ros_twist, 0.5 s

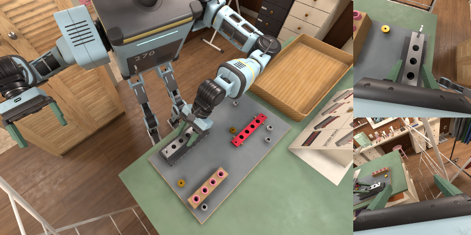R 363 -457 249, 87 12 -48, 9 -99 -8, 110. L 499 -65 70, 14 -56 -81, -97 -24 0, 50. Base. Camera 761 -201 702, -48 20 -85, 46 89 -5

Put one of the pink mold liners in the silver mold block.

right_twist: {linear: {x: 0.000, y: 0.000, z: 0.000}, angular: {x: 0.00, y: 0.00, z: 0.00}}
right_gripper: {position: 0.110}
left_twist: {linear: {x: 0.049, y: 0.016, z: 0.111}, angular: {x: -0.02, y: -0.01, z: 0.22}}
left_gripper: {position: 0.040}
cmd_vel: {linear: {x: 0.000, y: 0.000}, angular: {z: 0.000}}
